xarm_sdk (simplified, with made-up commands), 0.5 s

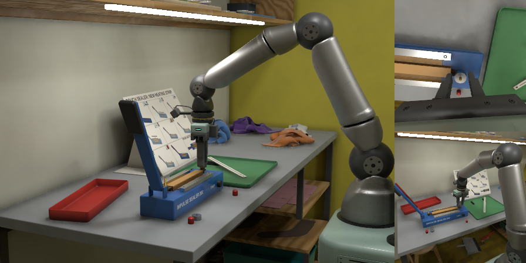R 525 31 96, 0 0 -100, 19 -98 0, 33. Camera -116 1472 452, 41 -90 -17, -91 -42 1
arm.set_servo_cartesian([524.7, 30.9, 95.5, 179.9, 0.3, 11.2])
arm.set_gripper_position(255)

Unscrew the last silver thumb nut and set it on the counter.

arm.set_servo_cartesian([524.5, 30.4, 91.7, 180.0, 0.0, -25.0])
